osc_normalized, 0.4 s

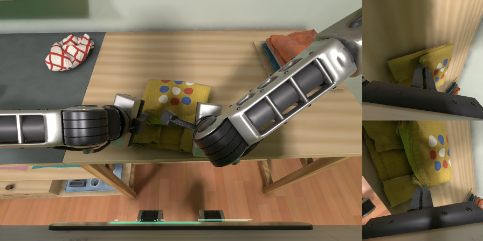R 355 -49 848, 62 5 -78, 78 -11 61, 4. L 372 103 847, 58 -23 -78, 72 -31 62, 5. Base. Head 0 58. Camera 109 0 1255, 53 0 -85, 0 -100 0

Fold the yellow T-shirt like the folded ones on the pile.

[0.000, 0.000, 0.000, 0.000, 0.000, 0.000, 0.93, 0.000, 0.000, 0.000, 0.000, 0.000, 0.000, 0.92, -0.172, 0.000, 0.000, 0.000, 0.000]
